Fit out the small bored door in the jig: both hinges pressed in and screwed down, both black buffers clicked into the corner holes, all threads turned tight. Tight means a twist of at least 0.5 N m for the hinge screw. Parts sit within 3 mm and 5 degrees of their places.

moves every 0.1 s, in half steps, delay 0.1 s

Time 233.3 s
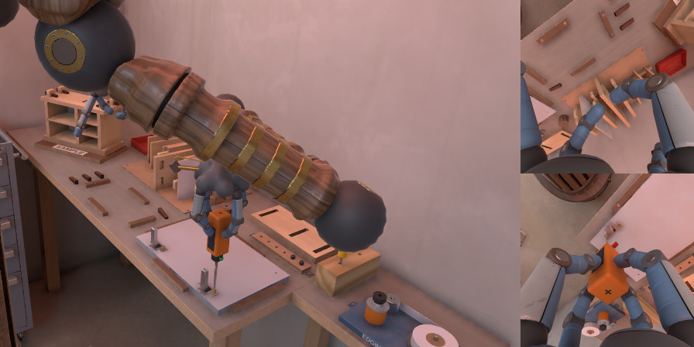C524 R490651504501600500576499565034t500474677i527501678m500528678r473501678e541588414 L395633633508595530417490554019t500519663i646500658m500481663r355500659e303508600

R500508496t502540470
R500508496t502540470
R500512496t502540470m499442446
R500514496t502540470
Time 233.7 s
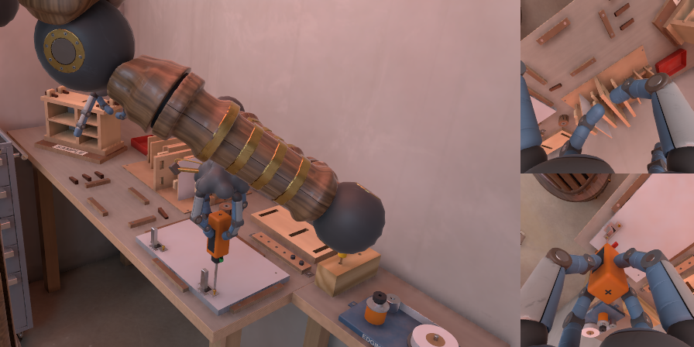C524 R490652504501600501576499565034t500474677i527500678m501528678r473501678e541589413 L395633633508595530417490554019t500519663i646500658m500481663r355500659e303508600

Rt502540471i446502455
R501512497t500541469i445501450m497443449r557497449
R501514497500502500500
L501498497
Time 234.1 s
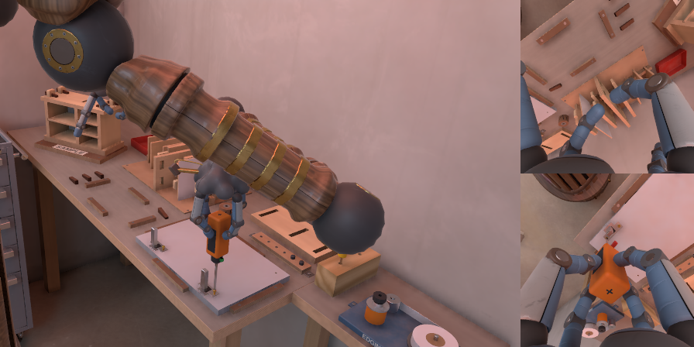C524 R490652504501600501575498566034t500475677i529498678m505528678r475504678e541589413 L395633633508595530417490554019t500519663i646500658m500481663r355500659e303508600

hold
hold
R500514496
Rt500539471r551491452
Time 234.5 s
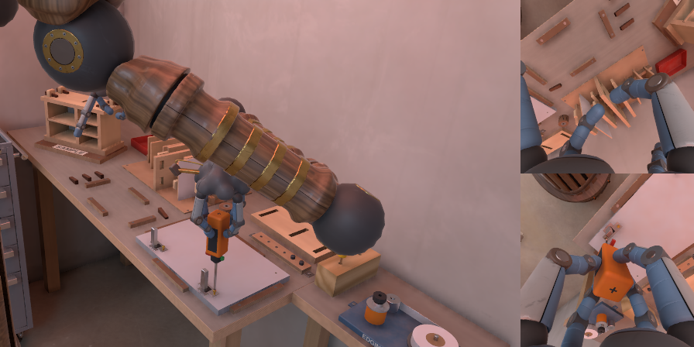C524 R490653504500600502575499566032t500476676i531494678m514528677r480510676e541589412 L395633633508595530417490554019t500519663i646500658m500481663r355500659e303508600

hold
R499512494r547488455
hold
Rt500537473i439510450m478443450r545485457
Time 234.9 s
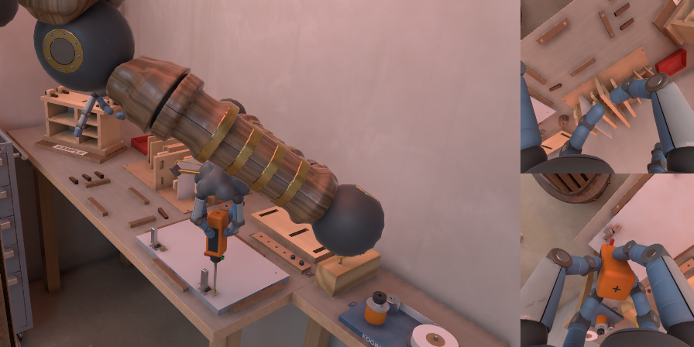C524 R490653504500600502575499566030t500478675i533491678m520527677r484514674e541589412 L395633633508595530417490554019t500519663i646500658m500481663r355500659e303508600

R502510495
hold
R500512496
Ri439512449m477443450r545484457
